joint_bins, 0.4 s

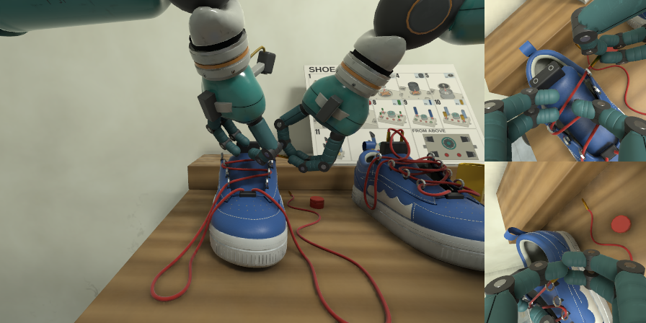R joints 96 71 -63 123 -118 59 25, 554 -85 99, 53 40 -75, -34 -71 -62, 0, tips 0 -6 129, 12 5 130, -12 5 130. L joints 110 47 -72 123 -131 86 -36, 527 -9 111, 64 -19 -74, -61 -71 -34, 13, tips 0 16 130, 12 -14 131, -12 -14 131. Torso joints 378. Base. Head 0 10. Camera 187 0 158, 98 0 -17, 0 -100 0

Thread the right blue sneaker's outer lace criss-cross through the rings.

127 130 128 129 129 127 127 0 128 128 128 128 128 128 128 128 128 128 128 128 128 128 128 128 25 128 128 128 128 128 128 128 128 128 128 128 128 128 128 128
